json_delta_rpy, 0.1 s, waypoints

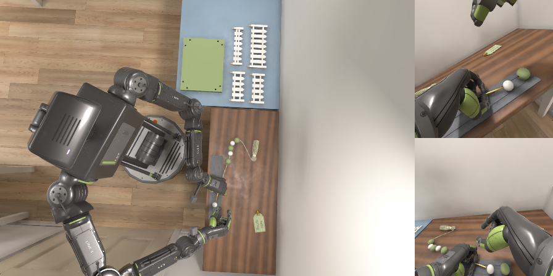R 574 -63 170, -6 77 -64, 97 18 13, 13, tips 15 27 125, 15 66 126, 6 44 74, -10 40 66, -21 39 60. L 534 -13 11, 23 -22 -95, -95 -26 -17, 0, tips 18 -37 106, 20 -51 108, 6 -45 63, -10 -43 56, -22 -42 51. Base. Camera 415 82 1263, -5 10 -99, 89 46 0

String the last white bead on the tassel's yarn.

{"right": {"position": {"x": 0.0, "y": 0.2, "z": 0.0}, "rotation": {"roll": -0.1, "pitch": -0.3, "yaw": -0.6}, "thumb": {"thumb_x": 0.0, "thumb_y": 0.1, "thumb_z": 0.0}, "index": {"index_x": -0.2, "index_y": -0.3, "index_z": 0.0}, "middle": {"middle_x": -0.1, "middle_y": 0.1, "middle_z": -0.5}, "ring": {"ring_x": -0.1, "ring_y": 1.0, "ring_z": -0.5}, "little": {"little_x": 0.2, "little_y": 0.0, "little_z": 0.0}}, "left": {"position": {"x": 4.3, "y": -18.8, "z": -0.4}, "thumb": {"thumb_x": 3.0, "thumb_y": -9.0, "thumb_z": -5.0}, "index": {"index_x": 1.0, "index_y": 9.0, "index_z": -7.0}, "middle": {"middle_x": 0.0, "middle_y": 0.8, "middle_z": 0.7}, "ring": {"ring_x": -0.2, "ring_y": -0.2, "ring_z": -0.3}, "little": {"little_x": 0.7, "little_y": 1.0, "little_z": 0.6}}, "base": {"forward": -0.2, "left": 0.0, "turn_left": 0.0}}
